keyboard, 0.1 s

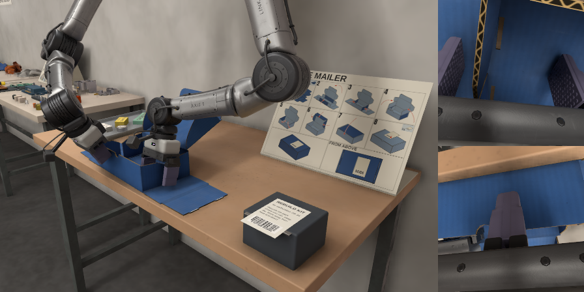R -318 345 874, 36 87 34, -70 1 71, 0. L -163 387 837, -14 97 -21, -69 6 72, 93. Base. Camera 409, 0 34 94, 100 0 0

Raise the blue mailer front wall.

L> d1 f2 w3 i2 l1
